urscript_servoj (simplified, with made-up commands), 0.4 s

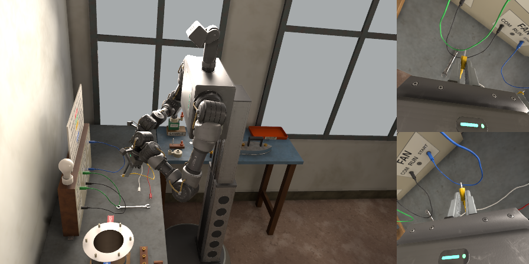R joints 8 30 -55 122 7 -84 77, 402 -161 160, 49 3 -87, -33 -92 -22, 12. L joints 8 8 -38 121 -18 -109 73, 410 103 211, 37 8 -93, 30 -95 4, 12. Torso joints 941. Base. Camera 401 1463 1317, -20 -83 -52, -98 16 12
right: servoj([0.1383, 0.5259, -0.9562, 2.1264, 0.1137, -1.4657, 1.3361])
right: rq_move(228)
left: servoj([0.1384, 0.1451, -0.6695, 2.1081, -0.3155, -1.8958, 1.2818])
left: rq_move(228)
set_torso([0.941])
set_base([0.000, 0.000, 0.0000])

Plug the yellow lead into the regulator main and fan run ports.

right: servoj([0.0579, 0.0767, -0.4345, 1.8005, -0.2005, -1.2765, 0.8195])
right: rq_move(255)
left: servoj([0.2939, -0.0215, -0.5764, 1.8852, -0.3230, -1.8298, 0.9522])
left: rq_move(255)
set_base([0.000, 0.000, -0.0002])
